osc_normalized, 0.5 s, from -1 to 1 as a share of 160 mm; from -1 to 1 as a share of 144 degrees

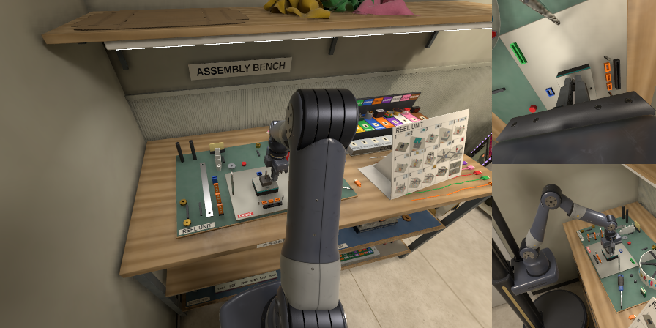R 525 -114 83, 0 0 -100, -100 0 0, 8. Base. Camera 21 133 688, 69 -18 -70, -25 -97 0

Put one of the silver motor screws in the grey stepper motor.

[0.000, -0.001, -0.061, 0.000, 0.000, 0.000, 1.00, 0.000, 0.000, 0.000]
